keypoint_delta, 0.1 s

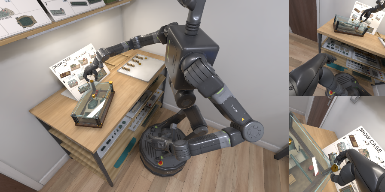R -390 668 859, -7 100 0, -97 -7 -22, 36, tips 15 21 124, 23 72 125, 6 73 126, -10 40 66, -22 39 59. L 90 750 438, 14 66 74, 98 -21 1, 96, tips 15 12 123, 21 -106 124, 4 -106 125, -13 -107 122, -28 -104 102. Base. Camera 804, 0 70 71, 100 -1 0

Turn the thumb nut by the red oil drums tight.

R500500501504501501495500497t500500500i500500500m500500500r500500500l500500500 B500500500
